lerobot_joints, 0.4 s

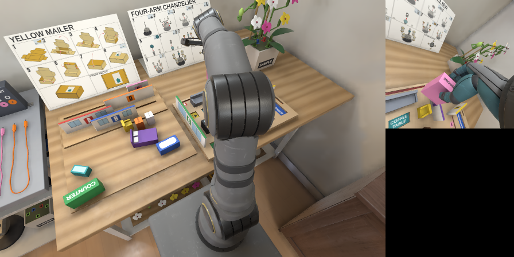R joints 6 10 -19 92 -25 45 41, 497 -236 209, 1 -8 -100, 61 -79 7, 23, tips 13 20 104, 18 56 106, 3 57 105. Torso joints 449. Base. Camera 5 123 613, 53 -28 -80, -48 -88 0
{"j1.pos": 5.7, "j2.pos": 10.4, "j3.pos": -18.5, "j4.pos": 92.3, "j5.pos": -24.7, "j6.pos": 44.7, "j7.pos": 41.1, "grip.pos": 29, "thumb_x.pos": 12.6, "thumb_y.pos": 20.3, "thumb_z.pos": 104.3, "index_x.pos": 17.9, "index_y.pos": 55.6, "index_z.pos": 105.7, "middle_x.pos": 3.1, "middle_y.pos": 56.7, "middle_z.pos": 104.8, "t1.pos": 449.0, "forward.pos": 0.0, "left.pos": 0.0, "turn_left.pos": 0.0}

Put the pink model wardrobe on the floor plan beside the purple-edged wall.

{"j1.pos": 6.6, "j2.pos": 22.3, "j3.pos": -25.5, "j4.pos": 79.6, "j5.pos": -26.4, "j6.pos": 52.7, "j7.pos": 54.4, "grip.pos": 10, "thumb_x.pos": 13.8, "thumb_y.pos": 34.7, "thumb_z.pos": 100.5, "index_x.pos": 17.3, "index_y.pos": 44.6, "index_z.pos": 102.7, "middle_x.pos": 3.2, "middle_y.pos": 52.7, "middle_z.pos": 103.5, "t1.pos": 448.9, "forward.pos": 0.0, "left.pos": 0.0, "turn_left.pos": 0.0}
